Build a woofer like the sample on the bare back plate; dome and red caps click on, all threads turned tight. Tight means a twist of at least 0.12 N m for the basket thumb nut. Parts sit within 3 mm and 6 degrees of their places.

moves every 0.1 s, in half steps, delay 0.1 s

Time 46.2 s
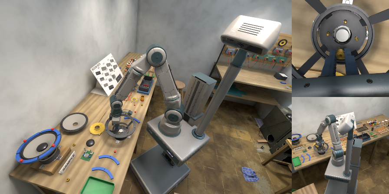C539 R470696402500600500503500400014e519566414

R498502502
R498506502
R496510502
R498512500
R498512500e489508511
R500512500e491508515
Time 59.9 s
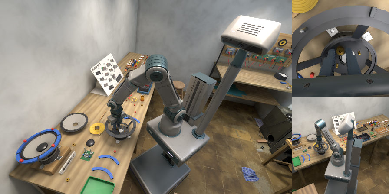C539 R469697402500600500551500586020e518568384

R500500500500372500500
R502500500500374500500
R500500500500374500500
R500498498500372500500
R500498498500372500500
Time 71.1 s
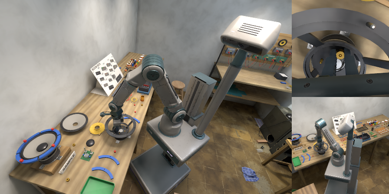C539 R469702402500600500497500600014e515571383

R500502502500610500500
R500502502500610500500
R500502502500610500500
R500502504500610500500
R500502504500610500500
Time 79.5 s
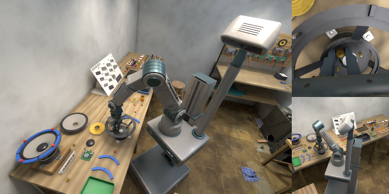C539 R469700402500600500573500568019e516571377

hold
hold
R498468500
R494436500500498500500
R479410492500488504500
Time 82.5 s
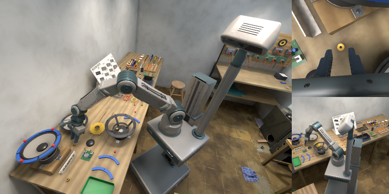C539 R404704377478593472420500560030e486594390

R491534489
R487550483
R487548485
R493532489
hold
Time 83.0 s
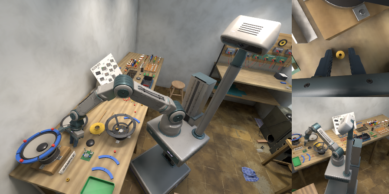C539 R402713374479593472420500560030e481601389

hold
hold
R500502500500500500470
R500500500
hold
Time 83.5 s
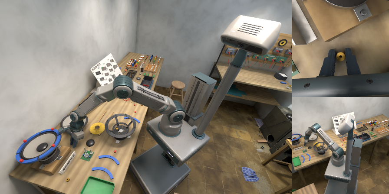C539 R402714374478593472420500560014e481602389

hold
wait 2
R500468500
R500434500
R500400500
R500388498e541450487
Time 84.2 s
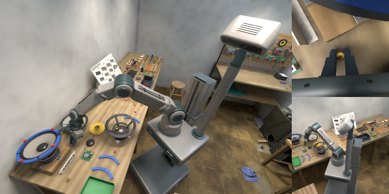C539 R402705374478593472420500560014e485596389

R498380500e543450487
R500378500
R502378500
R508386503500504500500
R521410508500528500500
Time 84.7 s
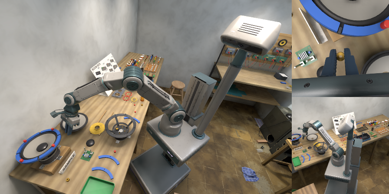C539 R402675374478593472420500561014e496583387

R537440515500556498500
R549470520500584498500
R554492524500600500500
R562508529502608500500e572474428
R568514532502610500500e565490415
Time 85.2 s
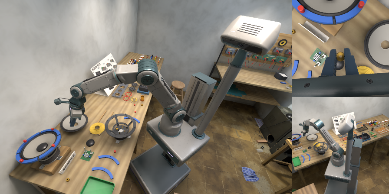C539 R413665379466593489470500595014e514573377

R570516530500610500500e558506406
R572518530500610500500
R574516532502610498500
R578516530502610498500
R578516530502610498500
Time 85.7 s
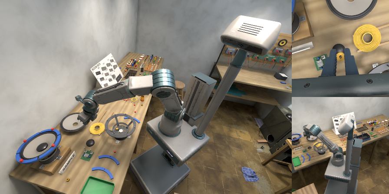C539 R431668386471593521560500580014e526578354

R580518529502610500500
R580518527502610498500e500568422
R580518523500610498500e491568435
R581518521500610500500
R581518521500610500500
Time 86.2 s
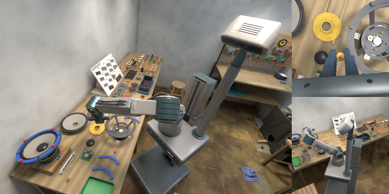C539 R451672393501593536600500497014e527593337

R581516519500610500500
R579516516500610498500
R577518516500610498500
R575518514500610500500e466532497
R567522511500610500500e464532499
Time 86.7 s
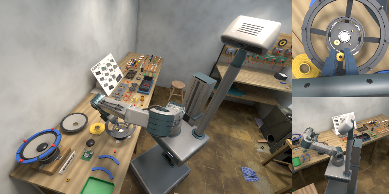C539 R471677397530593520555500416014e520602333

R559530509500604500500e462532501
R550550508500580498500
R540568507500550500500
R526574504500524500500
R512564503
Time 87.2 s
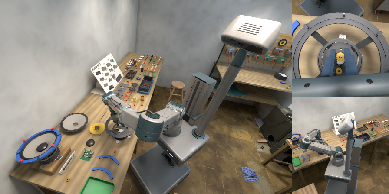C539 R484689399536593496489500401014e512610333

R502538502
R500514500
hold
hold
hold
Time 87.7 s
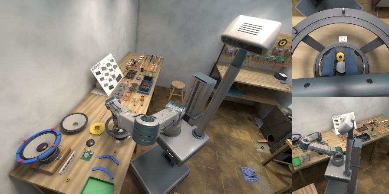C539 R485696399536593495487500401014e510612333

R498502500
R498506498
R498510498
R498512498
R498512498
R498510500
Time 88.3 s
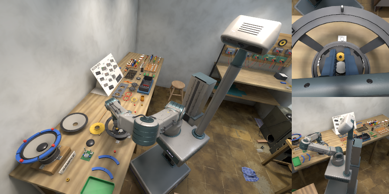C539 R484698398536593495488500401014e510613333

R500510500
R500510500
R500512500
R500514500
R498512500
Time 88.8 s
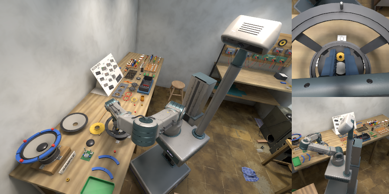C539 R484700398536593495488500401014e509615333

hold
hold
R498500502502500500510
R498500502502500500506
hold
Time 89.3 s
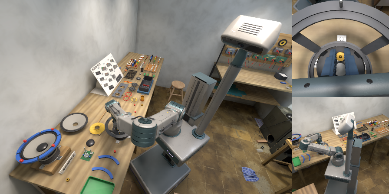C539 R484701398536593496488500401023e509615332

hold
R502496500
R500490500
R500482500e506494498
R500474500500500500503e510490499
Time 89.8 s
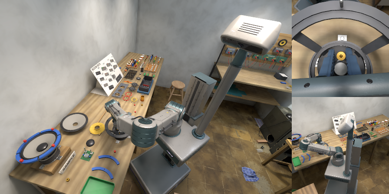C539 R484699399536593496487501401020e509614332

R500478500499500508500e519486493
R498490500502500520500
R496500500503500532500
R496504500505500539500
R496502502505500539500
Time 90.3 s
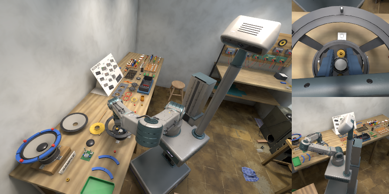C539 R484696398521598497487500401023e518610330

R496502502505500535500
R498508502504500524500
R498520500
R500524500
R500520500
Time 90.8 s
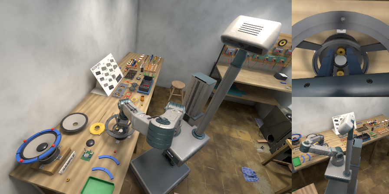C539 R483699399500600500487500401023e523609327

R500510500
hold
R500500500500500500477
hold
hold
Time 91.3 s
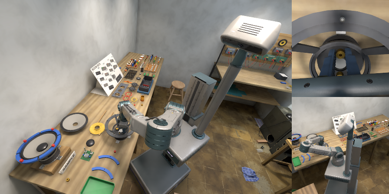C539 R483701398500600500487500401014e522610327

hold
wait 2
R502500502500548500500e497520492
R502500500500598500500
R502500500500626500500e497540482
R502500500500622500500
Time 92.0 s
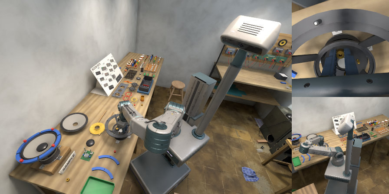C539 R483701399500600500439500421014e522614325

R502500500500584500500e497532488
R502500500500542500500
R500500500500516500500e499518492
R502500502500510500500e497530490
R502500506500512498500e486600473
